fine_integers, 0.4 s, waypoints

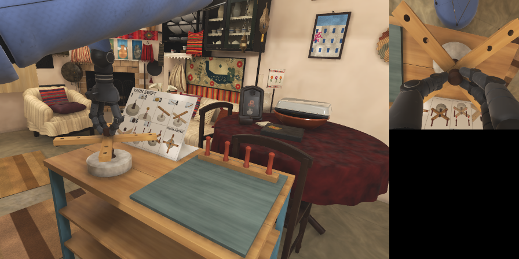R 555 184 164, 1 3 -100, -33 94 2, 22, tips 0 -23 176, 15 21 178, -15 22 178. Base. Camera 188 -628 446, 69 66 -31, 70 -71 5
55520,18423,16360,-5187,30849,363,2170,0,-2277,17614,1517,2052,17755,-1517,2234,17833,0,0,0

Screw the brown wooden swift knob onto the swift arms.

55499,18496,16291,6184,30582,332,682,0,407,16412,1517,-24,16955,-1517,-238,16844,-3,5,-2
